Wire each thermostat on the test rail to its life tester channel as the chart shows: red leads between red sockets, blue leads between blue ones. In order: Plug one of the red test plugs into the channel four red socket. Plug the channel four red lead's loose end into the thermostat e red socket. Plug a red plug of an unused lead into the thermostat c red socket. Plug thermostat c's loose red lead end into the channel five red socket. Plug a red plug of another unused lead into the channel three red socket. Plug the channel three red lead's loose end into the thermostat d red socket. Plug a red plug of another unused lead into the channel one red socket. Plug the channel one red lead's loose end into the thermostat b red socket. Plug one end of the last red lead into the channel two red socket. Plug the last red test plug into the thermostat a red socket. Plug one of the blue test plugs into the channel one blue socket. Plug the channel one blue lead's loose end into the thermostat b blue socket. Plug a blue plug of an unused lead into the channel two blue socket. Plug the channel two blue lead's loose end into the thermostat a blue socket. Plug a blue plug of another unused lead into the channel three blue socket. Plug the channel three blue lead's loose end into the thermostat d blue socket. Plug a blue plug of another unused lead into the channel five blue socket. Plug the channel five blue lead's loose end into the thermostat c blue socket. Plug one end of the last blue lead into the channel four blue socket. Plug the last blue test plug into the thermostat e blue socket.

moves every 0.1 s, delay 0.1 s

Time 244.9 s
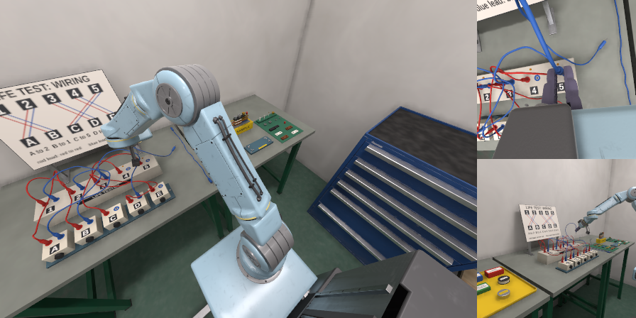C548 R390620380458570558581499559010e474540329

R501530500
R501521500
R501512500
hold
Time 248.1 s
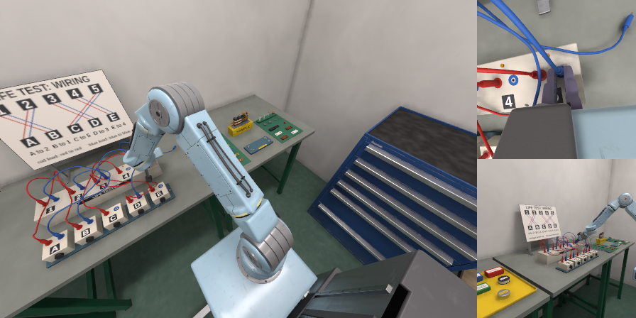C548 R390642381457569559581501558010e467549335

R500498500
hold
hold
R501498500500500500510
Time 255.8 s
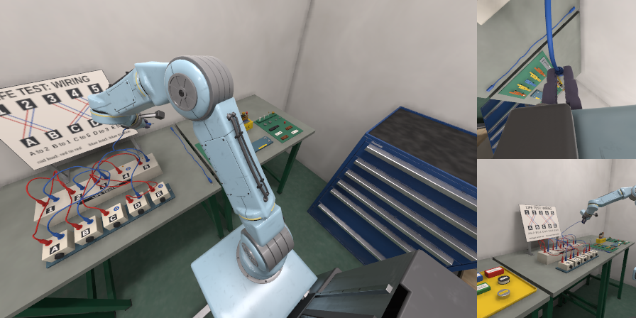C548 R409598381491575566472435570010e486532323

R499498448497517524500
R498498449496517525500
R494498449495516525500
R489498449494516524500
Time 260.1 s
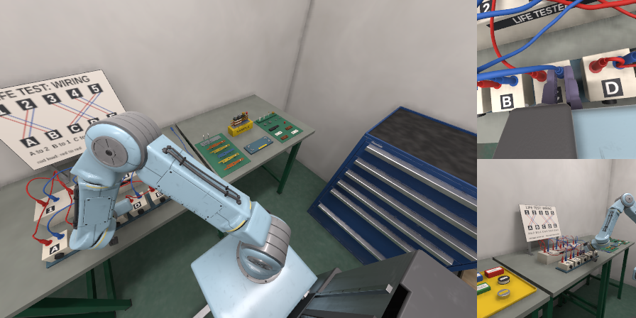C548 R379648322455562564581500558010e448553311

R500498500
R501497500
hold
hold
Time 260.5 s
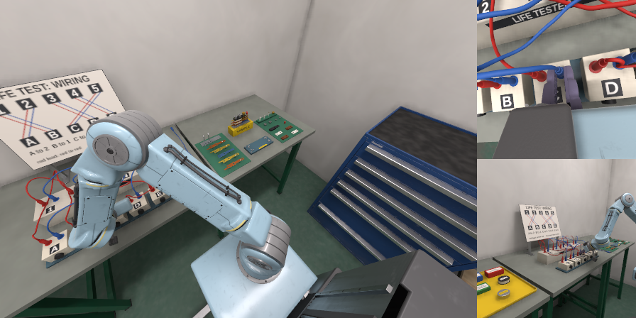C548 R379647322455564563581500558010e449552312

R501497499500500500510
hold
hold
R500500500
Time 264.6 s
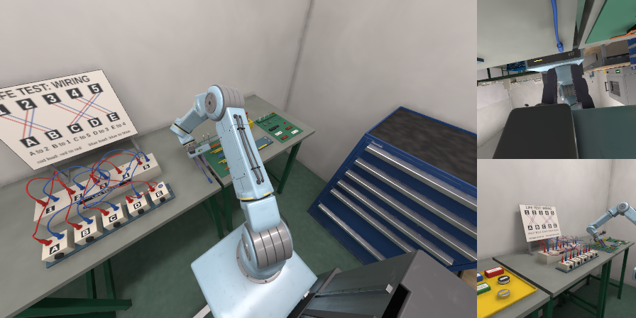C548 R459649371541571443581500558021e491563364

R513518484
R511518485
R509517487
R508514490
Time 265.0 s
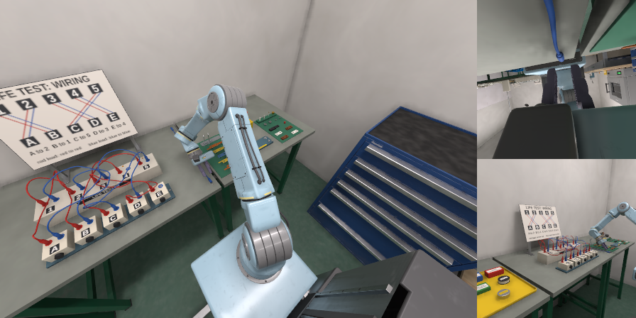C548 R464657364541571443581500558021e493563365

R505511494
R503508496e502504504
R501505498e502503503
Re501501501
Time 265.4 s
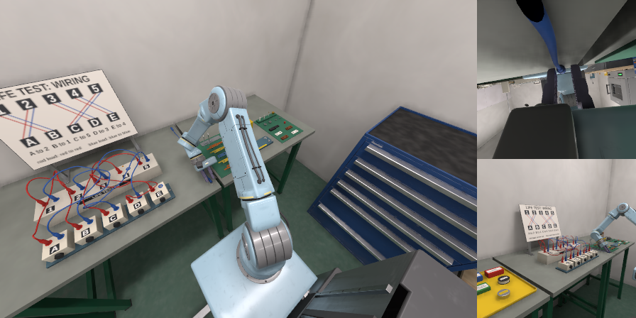C548 R466661361541571443581500558021e494565367

hold
R501501500500500499479
hold
hold
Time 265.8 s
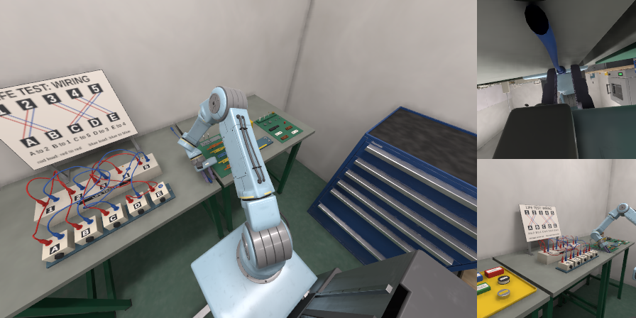C548 R466661361542571443581499558013e494565367

hold
hold
hold
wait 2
R502489498
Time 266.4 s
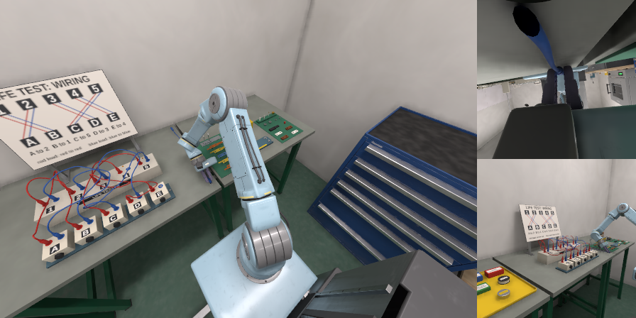C548 R466661361542571443581499558010e493565367

R503474496501499500500
R504461494502498501500
R504455493502497502500
R503449489504493504500e514461467
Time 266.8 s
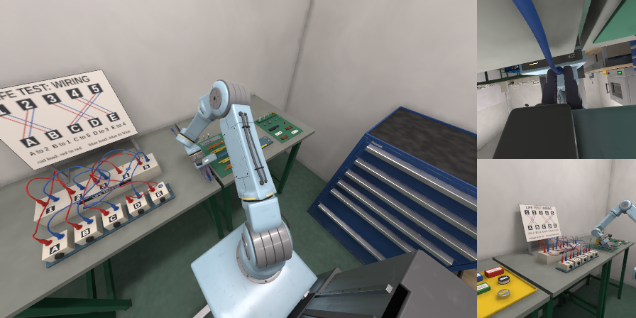C548 R467649359542572445580499560010e497552358

R499447483506489506500e514458459
R490451474508486507500e509459453
R481459467509485509500
R474468461509483512500
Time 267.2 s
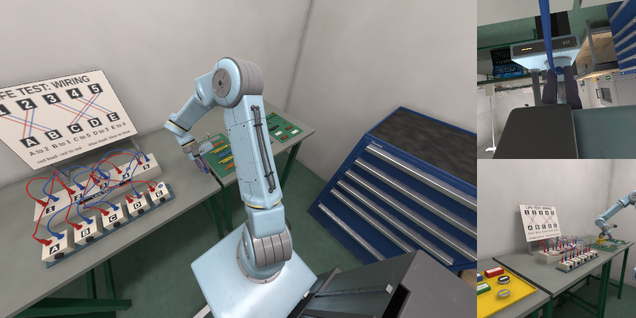C548 R465627350543582461568499573010e501535338

R471476458510483513500
R467479457510483515500
R465479455509484518500
R463479458509487519500
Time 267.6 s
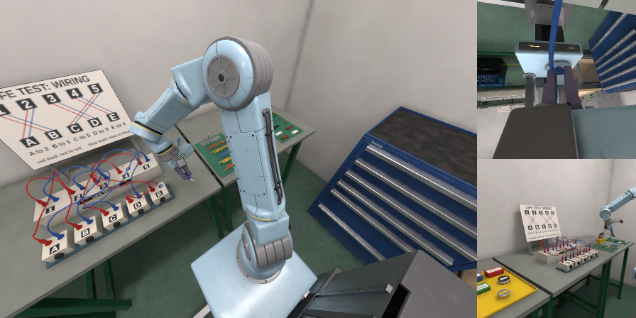C548 R451616331531594485547499588010e503525317

R459479463509490520500
R451478478508493521500
R445478497507497521500
R444481518507502521500
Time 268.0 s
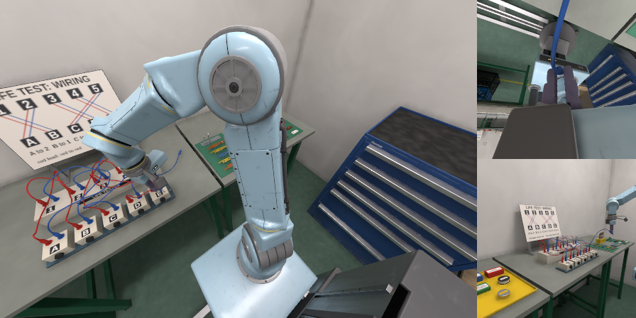C548 R432606319503600500534499594010e503522307

R447485533508506521500e491506517
R449487542509510521500e489507520
R451488545509513520500
R452489545510516519500
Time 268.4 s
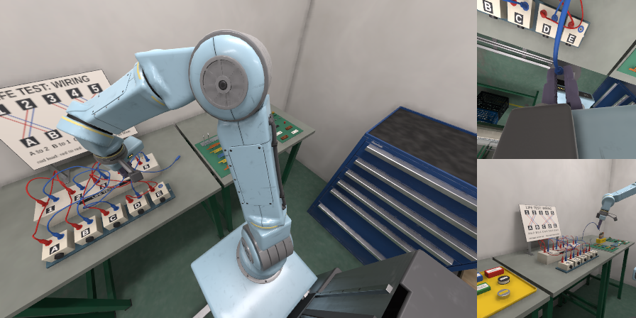C548 R409600332474595514544499590010e498525314

R452489546510518518500
R453491546510518515500
R455494547511518513500
R456505546511517512500
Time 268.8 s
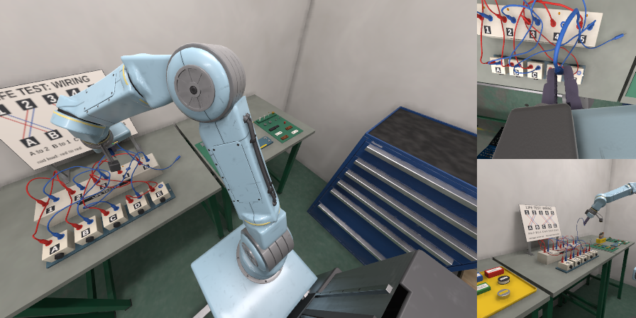C548 R389595351458583536565500576010e484530318

R461519541510515510500e458525510
R472537530508513507500
R484551519506510505500
R493554509
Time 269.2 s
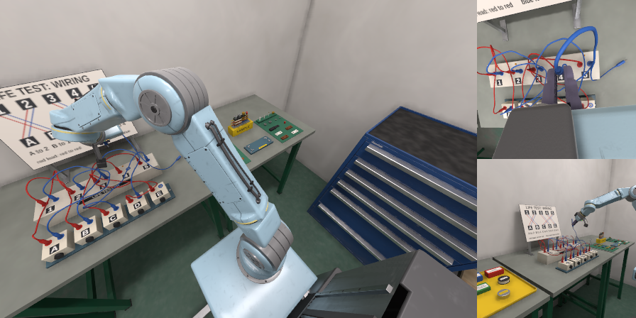C548 R374605365457572554579501561010e468540320

R499553505
R501544503501501500500
R501534501
R501526500
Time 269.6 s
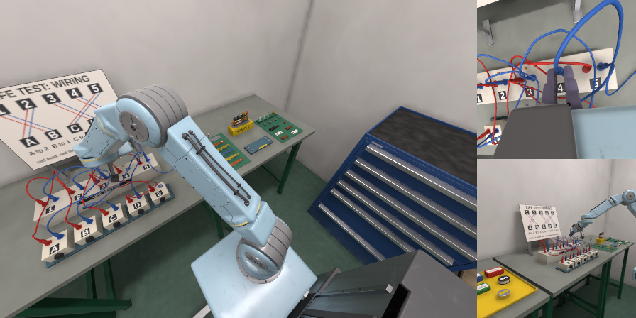C548 R373626367458570558581500559010e459546320

R501517501
R500509500
hold
R500500500
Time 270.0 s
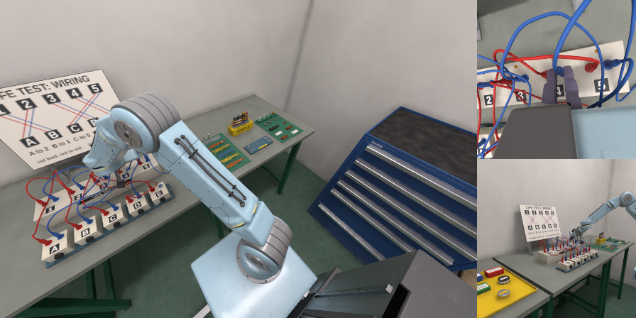C548 R373632367458570558581500559010e457548320

hold
hold
hold
hold
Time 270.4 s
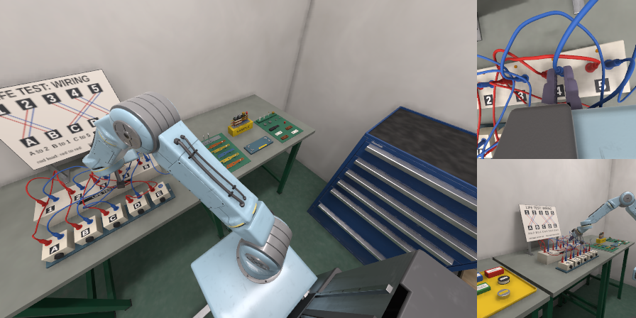C548 R373632367458570558581500559010e457548320

hold
hold
R501506501499500501500
R501511501
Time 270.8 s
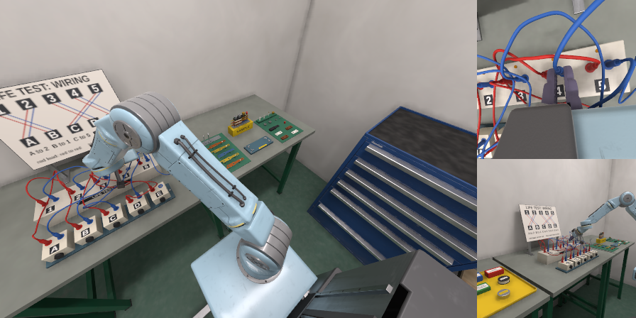C548 R373632367458570558581501559010e457548320

R501512501
R500510500
R500508501
R500507501
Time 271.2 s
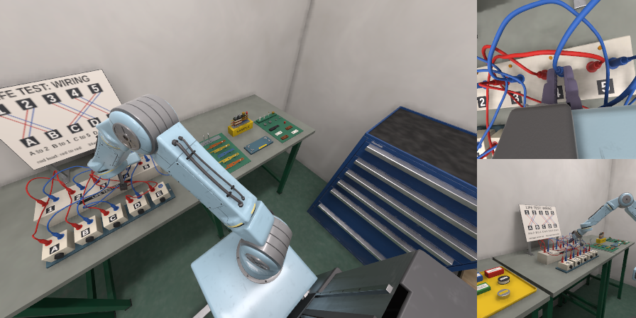C548 R373637368457570557581502559010e455550320

R500507500
R500508499
hold
hold
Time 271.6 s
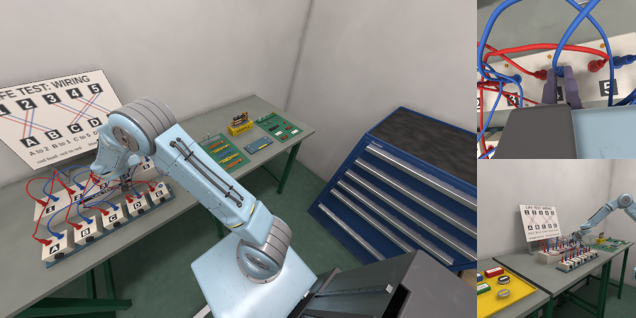C548 R373640367457570557581501559010e454551320

R500502501
hold
hold
hold
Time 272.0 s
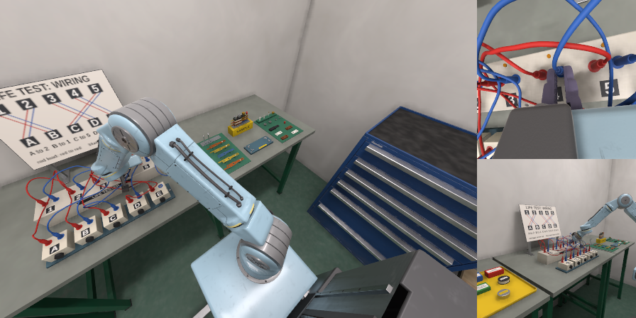C548 R373640368457570557581502559010e454551321

R500505500
R500508500
R500511501
R500512501
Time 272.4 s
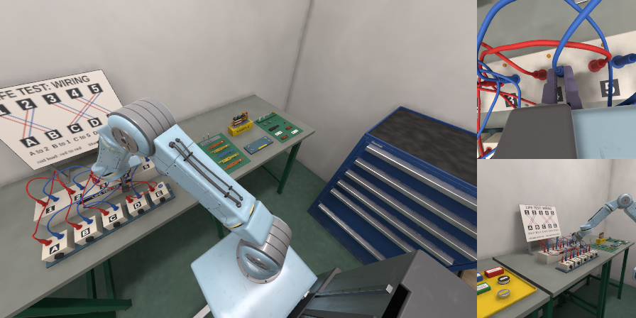C548 R373640368457569558581502559010e453552321

hold
R500506501
R500502501
R500499500
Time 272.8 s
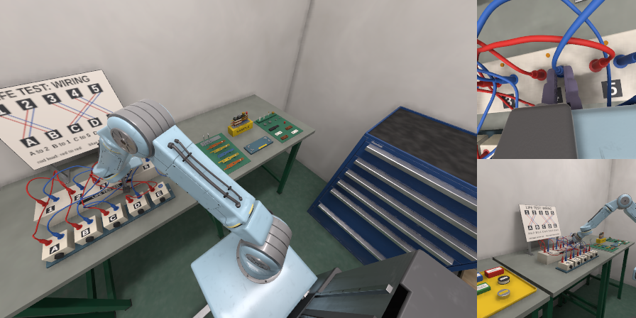C548 R373641368457570558581501559010e453552321

hold
R500498500
hold
hold
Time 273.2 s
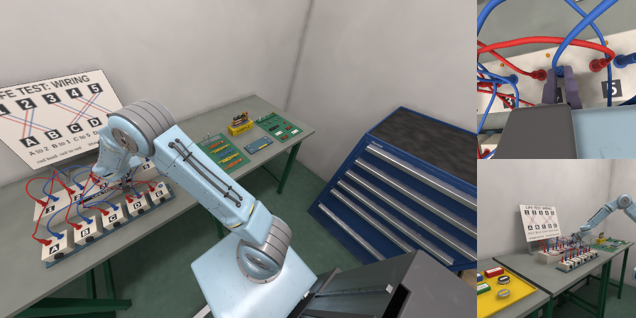C548 R373641367457570557581501559010e453552321

hold
hold
hold
hold
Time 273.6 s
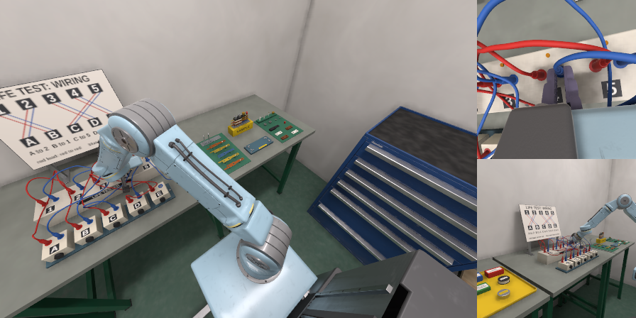C548 R373641367458570557581501559010e453552321

hold
hold
hold
hold
